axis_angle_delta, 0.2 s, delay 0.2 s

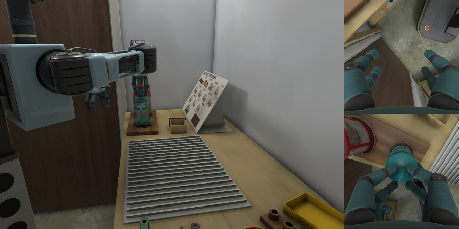R 530 38 959, 0 0 -100, -35 -94 0, 16, tips 18 -16 131, 19 16 131, -19 17 132, -19 -15 131. L 383 204 880, 0 0 -100, -97 -26 0, 80, tips 19 48 131, 19 -48 131, -19 -48 131, -19 48 131. Base. Camera -188 -791 1201, 72 62 -32, 65 -76 -1

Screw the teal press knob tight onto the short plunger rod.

right position: 0.0 0.0 0.0; rotation: 0.00 0.00 1.00 59.1; gripper: 1.6; thumb: 0.0 0.1 0.0; index: 0.0 0.0 0.0; middle: 0.0 0.1 0.0; ring: 0.0 0.0 0.0
left position: 0.0 0.0 0.0; gripper: 8.0; thumb: 0.0 0.0 0.0; index: 0.0 0.0 0.0; middle: 0.0 0.0 0.0; ring: 0.0 0.0 0.0
base: 0.0 0.0 0.0
